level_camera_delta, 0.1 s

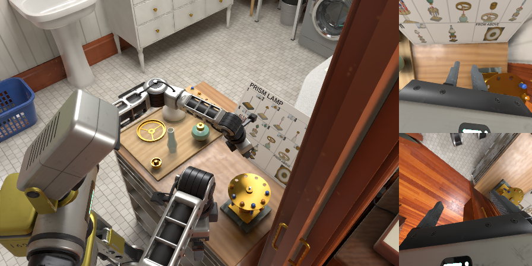R -8 752 344, 0 100 0, -5 0 100, 110. L 167 974 761, 33 93 18, 47 0 -88, 28. Base. Camera 1151, 0 75 66, 100 0 0

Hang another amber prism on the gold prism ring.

R500500500 L476508558501497499500 B500500500
